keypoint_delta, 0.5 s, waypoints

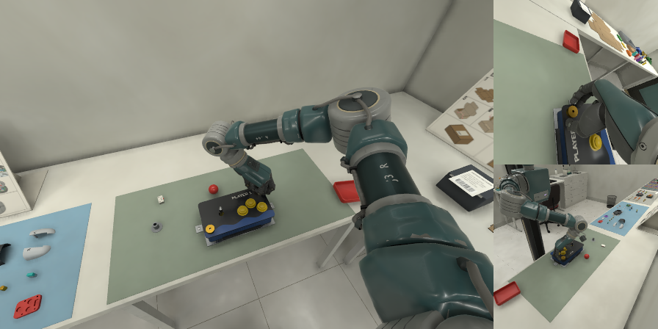R 34 543 419, 0 100 0, 97 0 -23, 30, tips 15 24 124, 24 69 126, 6 69 125, -10 41 65, -21 39 60. Base. Head -20 46. Camera 607, 0 72 69, 100 0 0

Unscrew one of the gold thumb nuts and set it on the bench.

R500500501541499539457500464t500500500i500500500m500500500r500499501l500500500 B500500500
